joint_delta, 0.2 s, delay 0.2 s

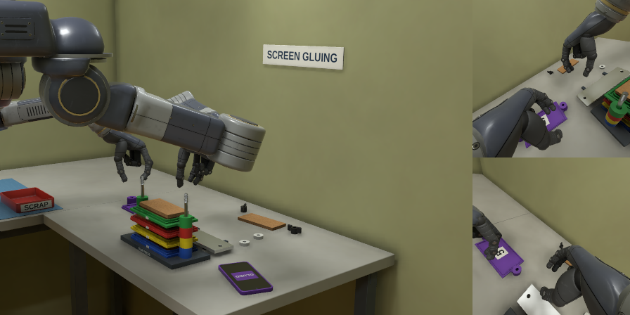R joints 15 71 -85 89 48 -64 64, 502 89 133, -11 23 -97, 95 32 -3, 38, tips 15 20 125, 23 73 125, 6 74 125, -10 40 66, -22 39 60. L joints 86 62 -94 119 61 -61 29, 422 224 128, -5 -26 -96, -99 14 2, 38, tips 15 -20 124, 23 -73 125, 6 -74 125, -10 -40 66, -21 -39 60. Torso joints 583. Base. Camera -307 -1133 500, 61 77 -20, 79 -62 2

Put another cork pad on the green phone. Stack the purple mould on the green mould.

R435459506420500584458501t500500500i500500500m500500500r500500499l500500500 L504498549274721535196499t500500500i500500500m500500500r500500500l500500500 B500500500
